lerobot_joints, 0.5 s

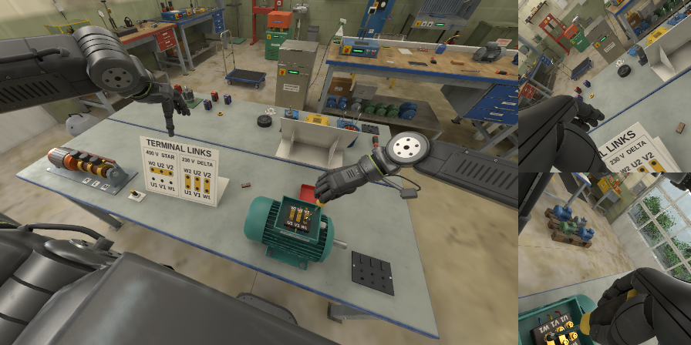R joints 94 46 -102 105 130 -57 -77, 429 -72 390, 5 14 -99, -49 87 10, 22, tips 12 28 104, 18 61 105, 3 65 104, -10 59 102, -23 60 92. L joints 8 109 4 124 84 -64 53, 443 370 527, 0 0 -100, -98 -21 0, 81, tips 13 10 103, 18 -89 104, 3 -90 105, -11 -90 102, -24 -88 86. Torso joints 936. Base. Camera 126 27 802, 61 21 -77, 33 -94 0
{"right_j1.pos": 94.2, "right_j2.pos": 45.6, "right_j3.pos": -102.3, "right_j4.pos": 105.5, "right_j5.pos": 130.1, "right_j6.pos": -57.4, "right_j7.pos": -77.1, "right_grip.pos": 27, "right_thumb_x.pos": 11.7, "right_thumb_y.pos": 28.3, "right_thumb_z.pos": 104.4, "right_index_x.pos": 17.7, "right_index_y.pos": 61.1, "right_index_z.pos": 104.7, "right_middle_x.pos": 3.2, "right_middle_y.pos": 64.8, "right_middle_z.pos": 104.2, "right_ring_x.pos": -10.5, "right_ring_y.pos": 58.8, "right_ring_z.pos": 102.4, "right_little_x.pos": -23.1, "right_little_y.pos": 60.3, "right_little_z.pos": 91.5, "left_j1.pos": 7.7, "left_j2.pos": 109.0, "left_j3.pos": 3.8, "left_j4.pos": 124.5, "left_j5.pos": 83.6, "left_j6.pos": -64.0, "left_j7.pos": 52.7, "left_grip.pos": 100, "left_thumb_x.pos": 12.6, "left_thumb_y.pos": 10.4, "left_thumb_z.pos": 103.3, "left_index_x.pos": 17.7, "left_index_y.pos": -89.0, "left_index_z.pos": 104.3, "left_middle_x.pos": 3.4, "left_middle_y.pos": -89.5, "left_middle_z.pos": 105.2, "left_ring_x.pos": -10.5, "left_ring_y.pos": -90.1, "left_ring_z.pos": 102.1, "left_little_x.pos": -23.7, "left_little_y.pos": -87.9, "left_little_z.pos": 85.7, "t1.pos": 935.7, "forward.pos": 0.0, "left.pos": 0.0, "turn_left.pos": 0.0}

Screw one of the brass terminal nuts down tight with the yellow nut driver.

{"right_j1.pos": 95.4, "right_j2.pos": 47.8, "right_j3.pos": -104.3, "right_j4.pos": 109.8, "right_j5.pos": 126.7, "right_j6.pos": -50.1, "right_j7.pos": -66.8, "right_grip.pos": 9, "right_thumb_x.pos": 16.3, "right_thumb_y.pos": 54.4, "right_thumb_z.pos": 93.3, "right_index_x.pos": 17.0, "right_index_y.pos": 45.1, "right_index_z.pos": 100.5, "right_middle_x.pos": 3.6, "right_middle_y.pos": 56.5, "right_middle_z.pos": 102.2, "right_ring_x.pos": -10.5, "right_ring_y.pos": 58.7, "right_ring_z.pos": 102.5, "right_little_x.pos": -23.1, "right_little_y.pos": 60.8, "right_little_z.pos": 91.5, "left_j1.pos": 7.4, "left_j2.pos": 109.2, "left_j3.pos": 4.0, "left_j4.pos": 124.3, "left_j5.pos": 83.7, "left_j6.pos": -63.9, "left_j7.pos": 52.6, "left_grip.pos": 100, "left_thumb_x.pos": 12.6, "left_thumb_y.pos": 10.4, "left_thumb_z.pos": 103.3, "left_index_x.pos": 17.7, "left_index_y.pos": -89.0, "left_index_z.pos": 104.3, "left_middle_x.pos": 3.4, "left_middle_y.pos": -89.5, "left_middle_z.pos": 105.2, "left_ring_x.pos": -10.6, "left_ring_y.pos": -90.1, "left_ring_z.pos": 102.1, "left_little_x.pos": -23.7, "left_little_y.pos": -87.9, "left_little_z.pos": 85.7, "t1.pos": 935.1, "forward.pos": -0.1, "left.pos": 0.0, "turn_left.pos": 0.0}
